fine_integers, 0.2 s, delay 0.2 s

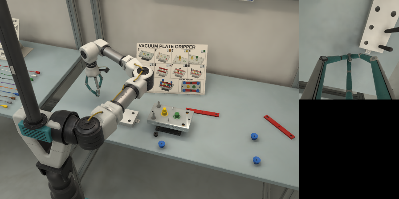R 536 42 72, 1 0 -100, -96 27 -1, 6, tips 0 -9 199, 10 6 199, -7 4 199. Base. Camera -611 -688 1246, 69 24 -68, 31 -95 -2
53625,4173,7219,-18966,25016,-100,620,0,-852,19859,1017,632,19918,-704,380,19910,0,0,0

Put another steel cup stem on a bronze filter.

53223,-6877,11782,-18997,25040,-78,262,0,382,19371,-713,-379,19160,999,-549,19090,1,-7,2
